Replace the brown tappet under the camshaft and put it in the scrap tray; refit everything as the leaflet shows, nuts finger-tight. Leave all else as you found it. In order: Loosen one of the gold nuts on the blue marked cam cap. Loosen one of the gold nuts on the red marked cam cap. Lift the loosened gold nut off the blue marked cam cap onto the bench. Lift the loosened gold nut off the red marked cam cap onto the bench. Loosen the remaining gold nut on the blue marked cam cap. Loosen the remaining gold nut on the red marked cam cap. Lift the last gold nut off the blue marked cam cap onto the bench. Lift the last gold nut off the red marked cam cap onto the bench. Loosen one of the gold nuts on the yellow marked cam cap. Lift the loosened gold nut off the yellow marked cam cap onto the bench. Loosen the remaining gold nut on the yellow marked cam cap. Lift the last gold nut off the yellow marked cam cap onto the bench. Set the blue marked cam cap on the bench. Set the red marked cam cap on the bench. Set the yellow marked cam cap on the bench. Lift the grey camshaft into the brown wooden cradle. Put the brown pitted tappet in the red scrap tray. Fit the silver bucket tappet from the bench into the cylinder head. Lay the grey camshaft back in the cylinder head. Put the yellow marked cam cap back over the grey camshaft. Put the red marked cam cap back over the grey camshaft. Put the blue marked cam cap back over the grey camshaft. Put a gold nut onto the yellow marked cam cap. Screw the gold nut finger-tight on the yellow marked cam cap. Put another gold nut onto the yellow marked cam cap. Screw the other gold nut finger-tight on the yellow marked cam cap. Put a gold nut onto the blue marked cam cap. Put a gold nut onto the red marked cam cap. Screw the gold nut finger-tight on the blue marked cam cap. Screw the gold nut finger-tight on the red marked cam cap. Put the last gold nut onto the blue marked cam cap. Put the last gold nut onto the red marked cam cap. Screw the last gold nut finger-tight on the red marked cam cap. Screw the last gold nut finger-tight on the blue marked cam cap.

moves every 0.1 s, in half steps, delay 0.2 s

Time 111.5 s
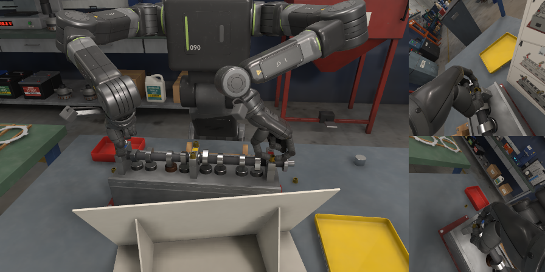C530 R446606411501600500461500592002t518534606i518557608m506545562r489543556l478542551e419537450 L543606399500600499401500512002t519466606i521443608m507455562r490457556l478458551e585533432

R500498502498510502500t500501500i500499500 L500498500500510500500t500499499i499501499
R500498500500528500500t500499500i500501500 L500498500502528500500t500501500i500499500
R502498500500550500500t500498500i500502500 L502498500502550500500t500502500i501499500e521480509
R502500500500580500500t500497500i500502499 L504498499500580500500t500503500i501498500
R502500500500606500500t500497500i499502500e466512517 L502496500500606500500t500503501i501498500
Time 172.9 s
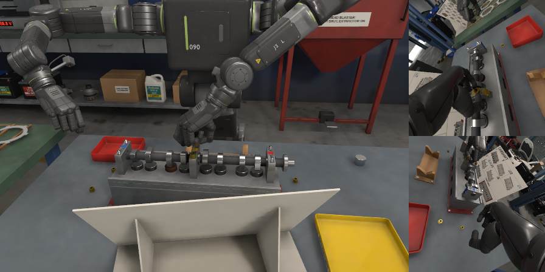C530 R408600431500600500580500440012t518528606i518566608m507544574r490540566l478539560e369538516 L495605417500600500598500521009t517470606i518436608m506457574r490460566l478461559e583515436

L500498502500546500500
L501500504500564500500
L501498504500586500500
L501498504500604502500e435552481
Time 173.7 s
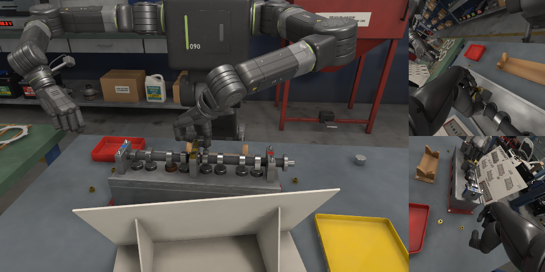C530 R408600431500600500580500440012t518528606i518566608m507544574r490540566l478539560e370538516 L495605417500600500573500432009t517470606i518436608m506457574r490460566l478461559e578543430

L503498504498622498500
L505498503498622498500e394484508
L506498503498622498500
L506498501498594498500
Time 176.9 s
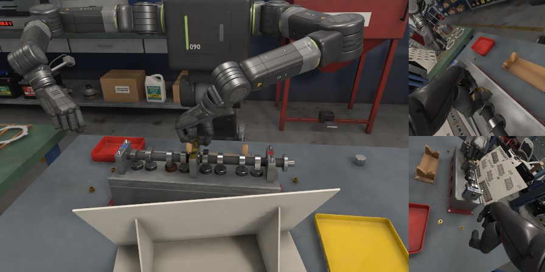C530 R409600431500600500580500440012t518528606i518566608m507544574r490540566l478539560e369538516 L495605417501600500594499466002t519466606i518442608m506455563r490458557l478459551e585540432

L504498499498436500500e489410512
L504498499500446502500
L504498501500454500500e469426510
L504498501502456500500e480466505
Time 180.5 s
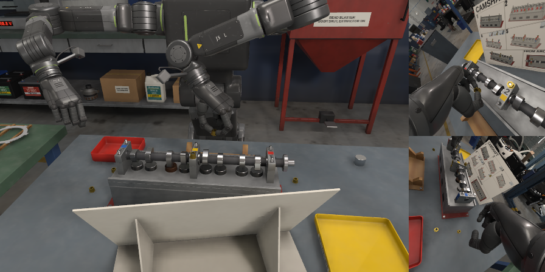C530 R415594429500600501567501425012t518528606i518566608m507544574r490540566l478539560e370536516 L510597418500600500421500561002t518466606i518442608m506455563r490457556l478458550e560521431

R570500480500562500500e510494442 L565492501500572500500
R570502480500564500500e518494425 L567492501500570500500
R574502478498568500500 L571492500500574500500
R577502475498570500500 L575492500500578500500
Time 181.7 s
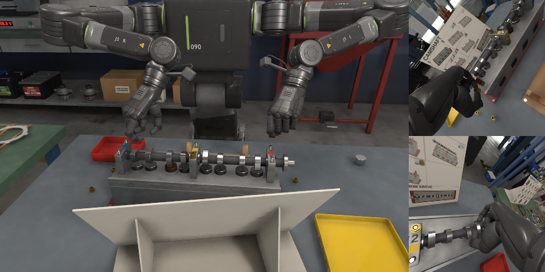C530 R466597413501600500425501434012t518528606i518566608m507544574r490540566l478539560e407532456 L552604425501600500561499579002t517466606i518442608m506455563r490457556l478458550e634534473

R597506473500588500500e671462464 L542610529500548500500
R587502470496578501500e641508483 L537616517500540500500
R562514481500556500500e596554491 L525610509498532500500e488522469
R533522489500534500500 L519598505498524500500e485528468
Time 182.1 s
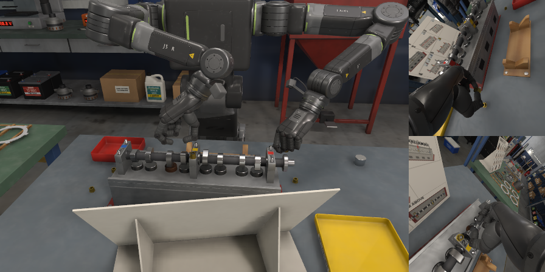C530 R487598407500600500400500490012t518528606i518566608m507544574r490540566l478539560e441530444 L562625433500600501585499553002t517466606i518442608m506455563r490457556l478458550e640542485

R512530496500514498500 L509576505498516500500e486528472
R502534502498504498500e510540501 L503556504e489526477
R498526502e502538500 L499532504
hold
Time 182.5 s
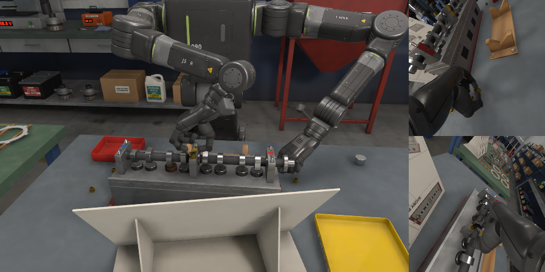C530 R494603405500600500401500512012t518528606i518566608m507544574r490540566l478539560e455539443 L566644434500600500592500539002t517466606i518442608m506455563r490457556l478458550e637547479

hold
hold
hold
hold
R496500503
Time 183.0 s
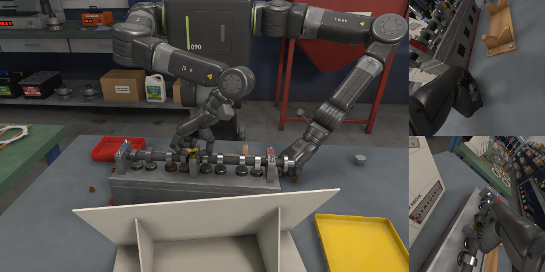C530 R494606405500600500401500512012t518528606i518566608m507544574r490540566l478539560e455543443 L566647434500600500592500539002t517466606i518442608m506455563r490457556l478458550e636549477

R494500503
hold
Lt501491496
hold
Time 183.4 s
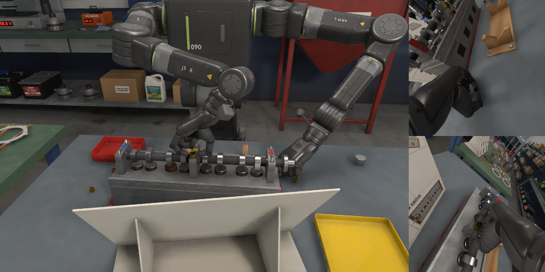C530 R493606405500600500401500512012t518528606i518566608m507544574r490540566l478539560e455544443 L566647434500600500592500539002t517466605i518442608m506455563r490457556l478458550e636549477

hold
Rt500505500i500495500 Lt500496498i501506497
Lt499500500i500501500
Ri500495500 Lt500501500i500499500
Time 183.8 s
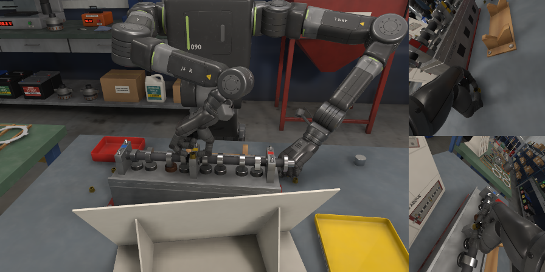C530 R493606405500600500401500512012t518528606i518566608m507544574r490540566l478539560e454544443 L566647434500600500592500539002t517466606i518442608m506455563r490457556l478458550e636549477

Ri501495500 Lt500502500i500498500
Rt500501500i501495500 Lt500503501i500498500
Rt500497500i501495500 Lt500504501i500497500
Rt500501499i500497499 Lt500506501i499494500m500501504r500500503l500501503
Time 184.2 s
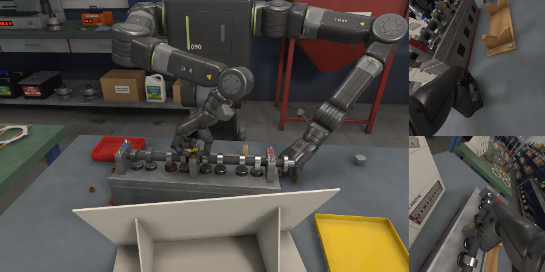C530 R493606405500600500401500512005t518532606i518560608m507544574r490540566l478539560e454544443 L566647434500600500592500539004t517467606i518441608m506455563r490457556l478458550e636549477

Rt501509495i502491494m500500498r500500498l500500498 Lt500503500m500502507r500501504
Rt502517491i503485489m500500497r500500497l501500497 Lm500502508r500502507l501502506
Rt502518490i503483488m500500497 Lm500500506l501501503
Rt502518490i503481487m500500497r500500497l501501497 Lm500499505r500500504l500500502
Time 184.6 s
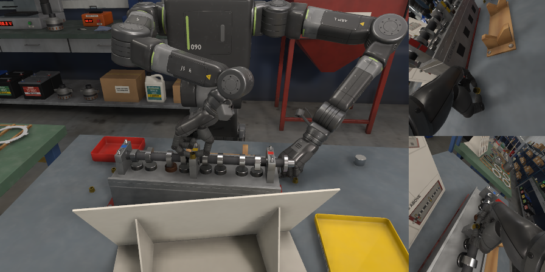C530 R493606405500600500401500512003t518533606i519557608m507544574r490540565l478539559e454544443 L566647434500600500592500539011t517472607i518435608m506457566r490458558l478459553e636549477

R498498500t502519490m500500497r500500497 Lr500500502l501501503
Rm500500497l500500498 Lr500500502
Rt502519489m500500497r500500497l500500498 Ll501501503
L498488500r500500502
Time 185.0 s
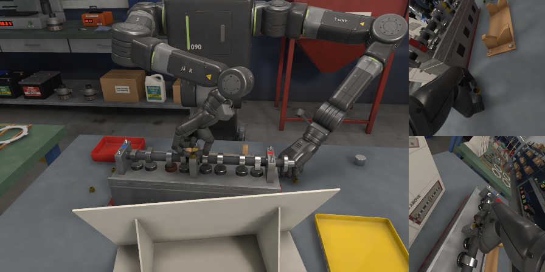C530 R493606405500600500401500512002t518534606i519557608m507544570r490540562l479540556e454544443 L566647434500600500592500539012t517472606i517434608m506457573r490459564l478460556e636549477

R498498500502500500500m500500497r500501497l500501498 L498470500
R498498500502494500500 L505448491
R498498500500486500500m500500497r500501498l500501498 L515430478
R498498500500478500500 L525414462
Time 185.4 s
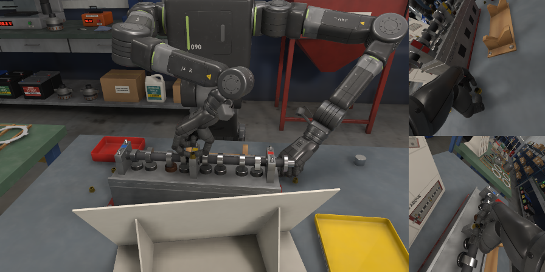C530 R493606405500600500401500512002t518534606i519557608m507544566r490540559l479540553e454544443 L566644434500600500592500539012t517472606i517434608m506456574r490459566l479461559e637548479

R498500500500474500500 L531406449
R498500500500470500500m500501499r500501499l500501499e484506500 L538402442
R498500498500468500500 L540400438
R498500498500466498500 L540402440
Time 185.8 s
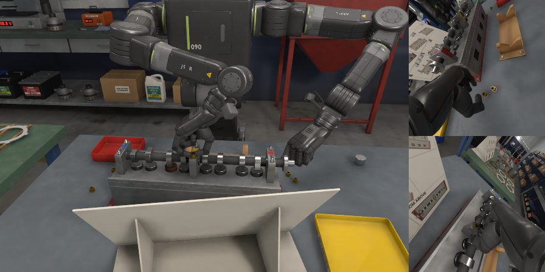C530 R493606405500600500400500499002t519534606i519557608m507544564r490541557l478541552e453543443 L571629427500600499592500539012t517472606i517434608m506456574r490459566l479461559e639544485

R498498498500464500500r499502499 L538404440
R498498498500456500500e476480501 L533418449
R498500498500448500500 L525436460
R496500499500432498500 L515458476
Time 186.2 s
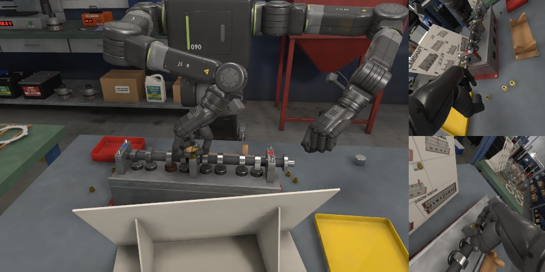C530 R493606405500600500403500477002t519534606i519557608m507545563r490542556l478542551e448543443 L579610415500600499592500539012t517472606i517434608m506456574r490459566l479461559e640542486

R498500498500416498500 L507480489
R497500496500400500500
R497500496500392500500 L498498500
R498500498500388500500
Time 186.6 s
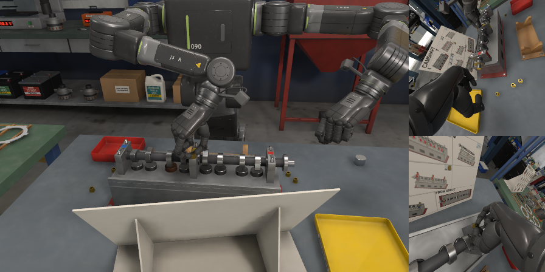C530 R493606405500600500422500437002t518534606i519557608m507545563r490543555l478542551e439538444 L583601410500600500592500539012t517472606i517434608m506456574r490459566l479461559e639540485

R500500498500386500500e411484530
R500500498500386500500
R500500498502386500500e428484534 Le500502502
R500500500502396498500
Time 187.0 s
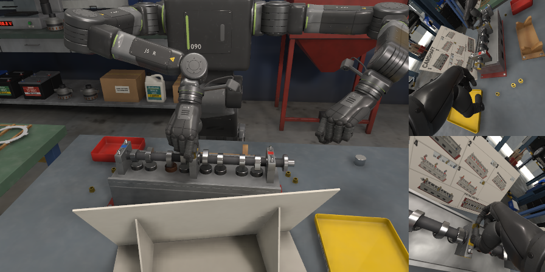C530 R493606404499600500485500401002t518534606i519557608m507545563r490543555l478542551e422535448 L583601409500600500592500539012t517472606i517434608m506456574r490459566l479461559e639540485

R500500500500410498500
R500500502500424498500e483484510 Le500502500
R500500502500430500500 Le500494498
R500500502500434500500
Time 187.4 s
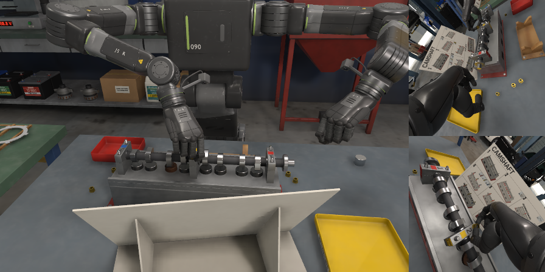C530 R493606403499600500554501416002t518534606i519557608m507545563r490543555l478542551e411532454 L583601409500600500592500539012t517472606i517434608m506456574r490459566l479461559e639540485

R500500502500436500500e490546501
R500498502500434498500e488586502
R500498502500426498500e502604498
R500498502500418500500
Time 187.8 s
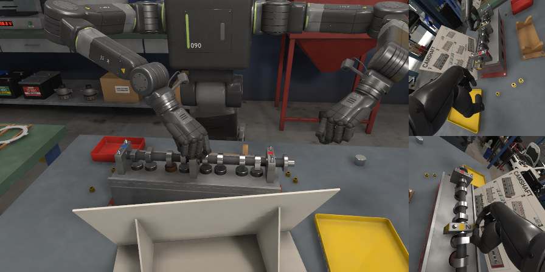C530 R493606403499600500585501448002t518534606i519557608m507545563r490543555l478542551e410533454 L583601409500600500592500539012t517472606i517434608m506456574r490459566l479461559e639540485

R500500502500408500500
R500500502500398500500
R501500504500392500500
R501500504498386500500
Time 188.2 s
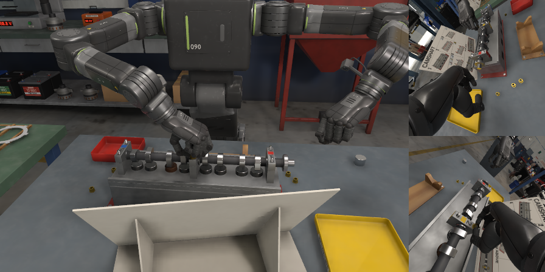C530 R494606403499600500600501500002t518534606i519557608m507545563r490543555l478542551e414549452 L583601409500600500592500539012t517472606i517434608m506456574r490459566l479461559e639541485

R499500504498386500500e626494463
R499500504500386500500
R499500504498386502500
R497500505498388502500
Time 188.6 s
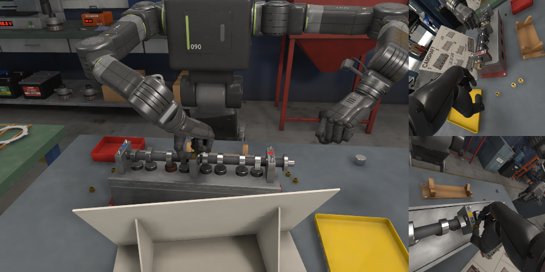C530 R494606404501600500573499568002t518534606i519557608m507545563r490543555l478542551e434552446 L583601409500600500592500539012t517472606i517434608m506456574r490459566l479461559e639540485

R497500505498388502500e619478502
R497498505499394504500e596468505
R496498503499404504500
R496498503498438502500e531478504
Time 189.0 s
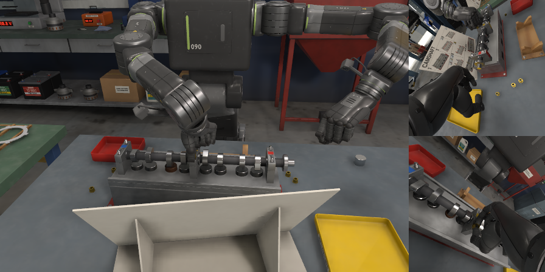C530 R494606404502600501505499600002t518534606i519557608m507545563r490543555l478542551e458549444 L583601409500600500592500539012t517472606i517434608m506456574r490459566l479461559e639540485

hold
hold
hold
hold
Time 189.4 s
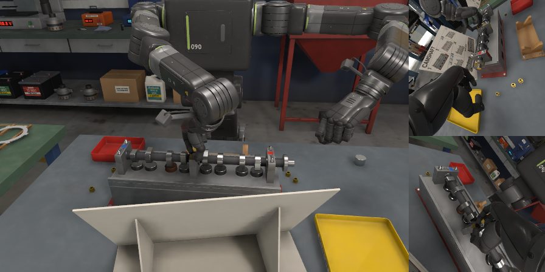C530 R494606405501600501461500592002t518534606i519557608m507545563r490543555l478542551e465544444 L583601409500600500592500539012t517472606i517434608m506456574r490459566l479461559e639541485

hold
L496498503
L494498503
hold
hold
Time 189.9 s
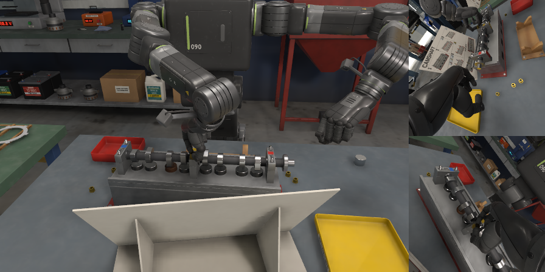C530 R494606405501600501461500592002t518534606i519557608m507545563r490543555l478542551e466544444 L583601409500600500592500539012t517472606i517434608m506456574r490459566l479461559e639541485

hold
R498498500498502500500t501510495i502489494
R498498500498508500500t500499500i500499500
R498498498498528500500i499501500
R496500499500552500500t500498500i498502500
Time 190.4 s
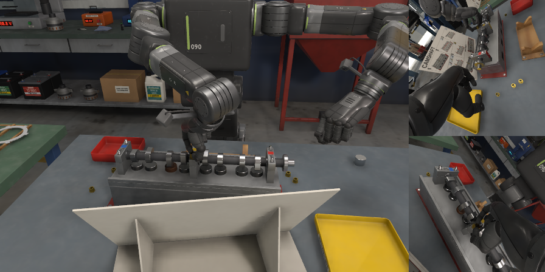C530 R494606405501600500462500593002t518534606i521557609m507545563r490543555l478542551e466544444 L582601410500600500592500539012t517472606i517434608m506456574r490459566l479461559e639541484

R498500498500582500500t500498500i499502499
R498500498500606500500t500497500i500502499
R498498498500618500500t500495500i499506499m500499504r500498504l501498502
R496496501500622500500t500498500m500498507l500499502
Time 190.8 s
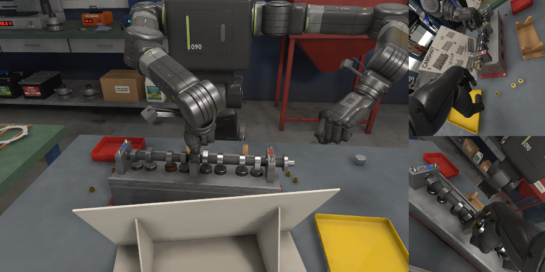C530 R494606404500600500502500600006t518532606i519561609m507545563r490543555l478542551e462546444 L583601409500600500592500539012t517472606i517434608m506456574r490459566l479461559e639541484

R496496501500622498500m500498508r500498507l500499504e355504518
R496496501500622498500i499500500m500500506r500500504l500499503
R496496501500622498500i500499500m500501504r500500503l501498505e368488538
R496496503500620498500m500501503r500500502 Le499496496
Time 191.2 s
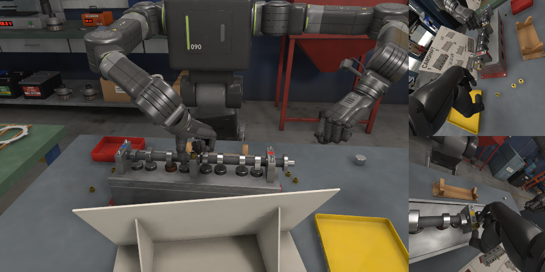C530 R494606403499600500575501566010t518529606i518566608m507543570r490541561l478541554e437548445 L582601409500600500592500539012t517472606i517434608m506456574r490459566l479461559e639540485

R496496503498608498500i500499500r500500502l501499503
R496496503498596498500r500500502
R496500503498586498500r500500502l500500502
R496498503498574498500t499500500e485430510
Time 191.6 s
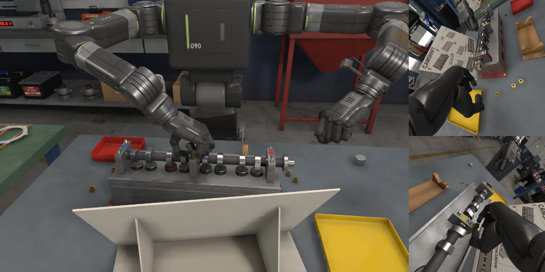C530 R494606403499600500600501494010t518529606i518564608m507544574r490541564l479539558e415543451 L582601409500600500592500539012t517472606i517434608m506456574r490459566l479461559e639540485

R499498504500564498500r500499501
R497498505500560500500e510436503
R497498506500560500500e506470501
R497498506500566500500e494512501
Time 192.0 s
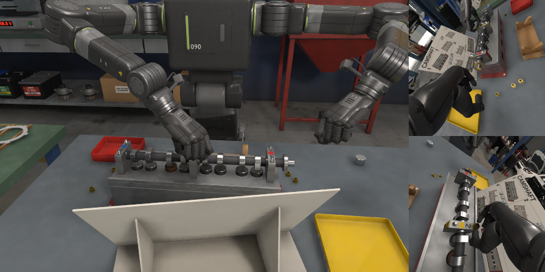C530 R493606403499600500585501447009t517529606i518564608m507544574r490541566l478539560e411531454 L582601410500600500592500539012t517472606i517434608m506456574r490459566l479461559e639540484

R496498503500574498500e492552497 Le500500502
R496496499498578498500e503570492
R498498500498594500500
R498498502500608500500
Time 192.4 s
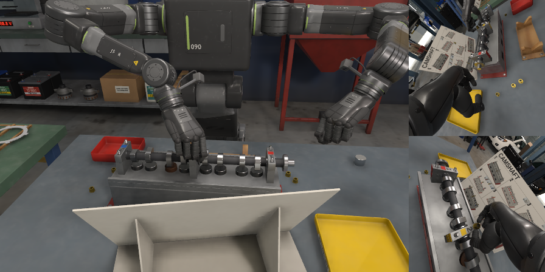C530 R493606404500600501552501415009t517529606i518564608m507544574r490540566l478539560e411531454 L582601410500600500592500539012t517472606i517434608m506456574r490459566l479461559e639540485

R501498504500620500500
R499498504500624502500e599520460
R499498506500624502500e610510463
R499498506500622502500 Le502498498
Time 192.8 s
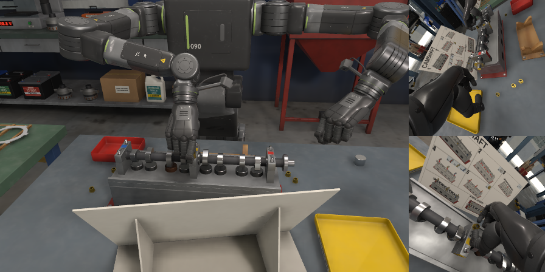C530 R493606404501600500482501402009t517529606i518564608m507544574r490540566l478539560e419540450 L582601409500600500592500539012t517472606i517434608m506456574r490459566l479461559e639540484

R499496506500622502500e606510479
R501498506502624502500e607502485
R501500506502624502500
R503498506500618502500e585516498
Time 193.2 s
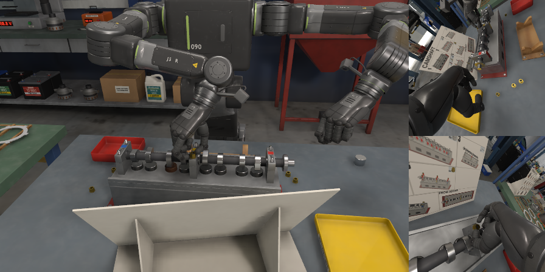C530 R493606404501600500415500447009t517529606i518564608m507544574r490540566l478539560e439543444 L582601409500600500592500539012t517472606i517434608m506456574r490459566l479461559e639540484

R501498506500580502500
R499496504500534500500
hold
hold
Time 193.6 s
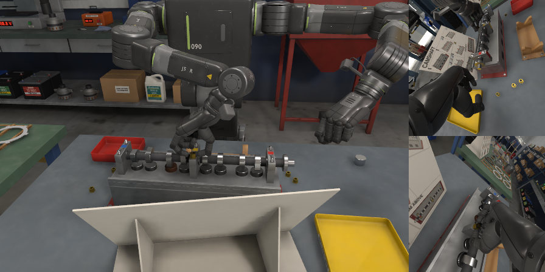C530 R493606405499600500401499512009t517529606i518564608m507544574r490540566l478539560e454545443 L583601409500600500592500539012t517472606i517434608m506456574r490459566l479461559e639540484

hold
R500498500t500505500i500495500
hold
Ri500495500
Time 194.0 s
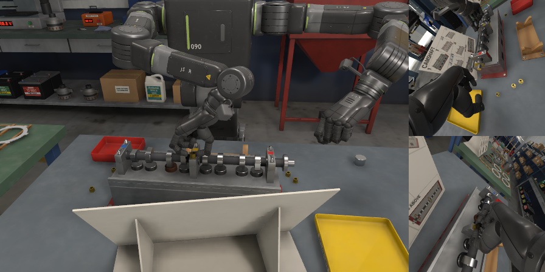C530 R493606405500600500401500512009t517529606i518564608m507544574r490540566l478539560e454545443 L582601409500600500592500539012t517472606i517434608m506456574r490459566l479461559e639540484

Ri501495500
Rt501497500i501495500
Rt501500499i501497498l501500499
Rt501505497i501494496m500500497r500500497l501500497
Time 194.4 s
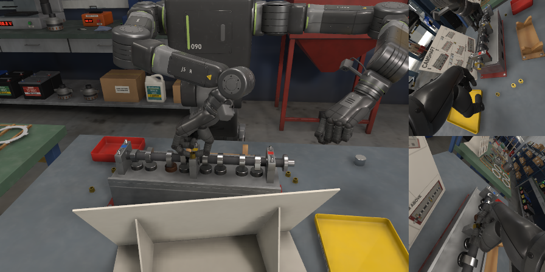C530 R493606405500600500401500512003t517533607i518559609m507544574r490540566l478539560e454545443 L582601409500600500592500539012t517472606i517434608m506456574r490459566l479461559e639540484

Rt501511495i502492494
R498498502500488500500m500500497r500500497
R498498502500466500500t501511495i502489494m500500497r500500497l501501497e488486498
R496498501500436500500m500500497e465486499
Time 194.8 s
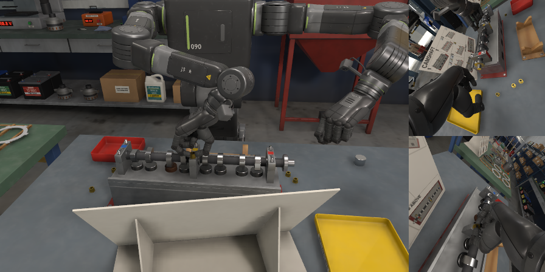C530 R493606405500600500401500512002t518534606i519558608m507544571r490540563l479539557e454545443 L582601409500600500592500539012t517472606i517434608m506456574r490459566l479461559e639540484

R496498501500406500500m500500497r500500497
R496498499500388500500m500500497r500501497l500500498
R496498499500380500500
R496498499500380500500m500500497r500501497l500500498
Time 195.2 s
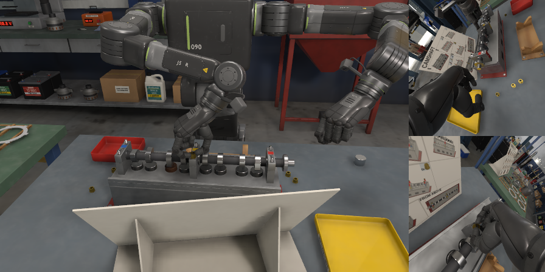C530 R493606405500600500407500463002t518534606i520558608m507544568r490540560l479540555e447542443 L582601410500600500592500539012t517472606i517434608m506456574r490459566l479461559e639540484

R498498498500378500500e402470524
R498498498502378500500m500500497r500501498l500501498
R498500498502380500500e404484535
R498498498500384498500
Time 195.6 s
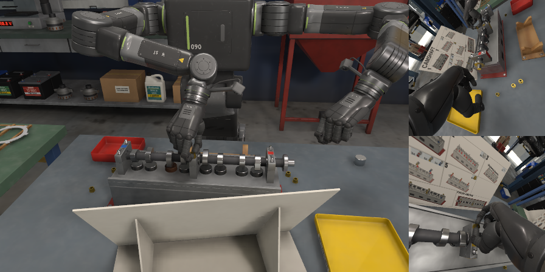C530 R493606404499600500465500406002t518534606i520557608m507544565r490541557l479540552e430537446 L582601410500600500592500539012t517472606i517434608m506456574r490459566l479461559e639540484

R498498500500392498500m500501499r500501499l500501499e432486534
R498500500502400498500
R500500500502414498500
R498500500500428498500
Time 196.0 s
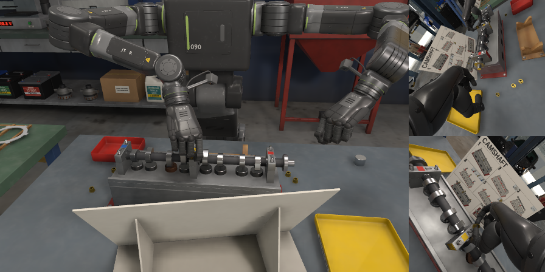C530 R493606404499600500541500409002t518534606i520557608m507544563r490542556l478541551e413534453 L582601409500600500592500539012t517472606i517434608m506456574r490459566l479461559e639540484

R498500500500434498500
R500498500500436500500
R500498500500434500500e498556498
R500498500500432500500e502586498
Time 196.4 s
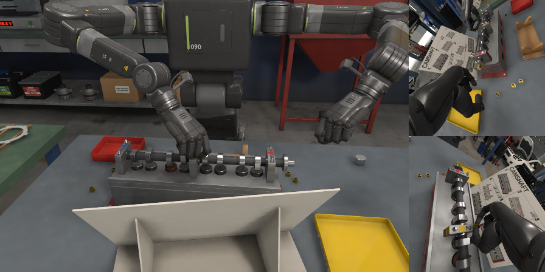C530 R493606403500600500580500440002t518534606i520557608m507545562r490542556l478542551e409532455 L582601409500600500592500539012t517472606i517434608m506456574r490459566l479461559e639540484

R500498500500428498500e515590494
R500498500500416500500
R500498502500402500500
R500498502500390500500
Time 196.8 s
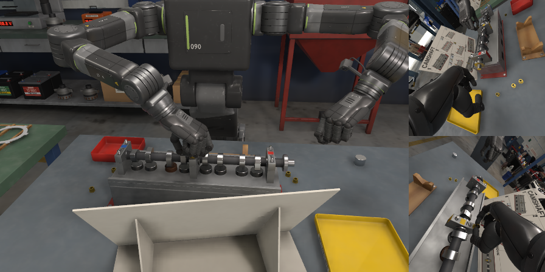C530 R494606403500600500599500484002t518534606i520557608m507545562r490542556l478542551e410546454 L582601410500600500592500539012t517472606i517434608m506456574r490459566l479461559e639540484

R500498502502382500500
R500498502502378502500e636494459
R501498504500378502500
R499498504500378502500
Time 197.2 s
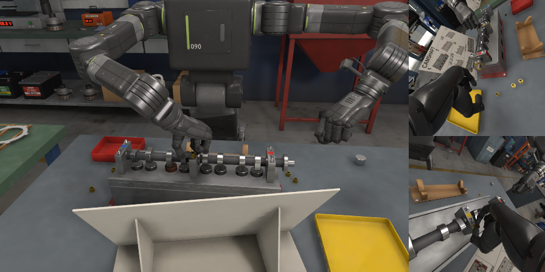C530 R494606404500600499588500547002t518534606i520557608m507545562r490542556l478542551e426552448 L582601410500600500592500539012t517472606i517434608m506456574r490459566l479461559e639540484

R499498504500376502500
R497498505500380502500e629474500
R497498505498384502500e598464505
R496498503498402502500e565466503
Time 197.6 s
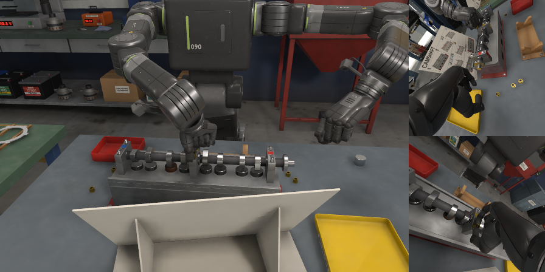C530 R494606404501600500515500599002t518534606i520558608m507545562r490542556l478542551e452550444 L582601410500600500592500539012t517472606i517434608m506456574r490459566l479461559e639540484

R496498503500442502500
hold
hold
R498498500498500502500
